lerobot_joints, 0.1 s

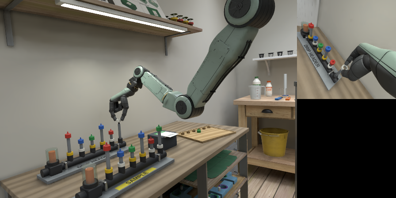R joints 27 33 89 25 -91 -27, 706 -199 181, 2 9 -100, 99 15 4, 8, tips 19 38 148, 21 77 150, 8 54 76, -14 51 68. Torso joints 655. Base. Camera 102 762 378, 40 -91 -10, -92 -40 -6
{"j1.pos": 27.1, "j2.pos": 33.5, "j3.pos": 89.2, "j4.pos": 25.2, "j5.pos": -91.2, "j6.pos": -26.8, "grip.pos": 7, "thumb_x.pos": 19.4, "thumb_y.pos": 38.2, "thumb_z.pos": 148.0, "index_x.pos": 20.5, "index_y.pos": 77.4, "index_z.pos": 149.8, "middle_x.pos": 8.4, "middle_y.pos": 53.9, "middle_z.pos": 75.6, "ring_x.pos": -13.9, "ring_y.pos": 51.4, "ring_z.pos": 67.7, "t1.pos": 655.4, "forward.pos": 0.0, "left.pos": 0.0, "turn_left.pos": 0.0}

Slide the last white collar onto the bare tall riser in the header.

{"j1.pos": 27.1, "j2.pos": 32.8, "j3.pos": 88.4, "j4.pos": 25.1, "j5.pos": -89.9, "j6.pos": -27.4, "grip.pos": 0, "thumb_x.pos": 20.2, "thumb_y.pos": 45.9, "thumb_z.pos": 145.8, "index_x.pos": 21.5, "index_y.pos": 68.7, "index_z.pos": 147.7, "middle_x.pos": 8.4, "middle_y.pos": 53.5, "middle_z.pos": 75.8, "ring_x.pos": -13.8, "ring_y.pos": 50.5, "ring_z.pos": 68.2, "t1.pos": 655.4, "forward.pos": 0.1, "left.pos": 0.0, "turn_left.pos": 0.0}
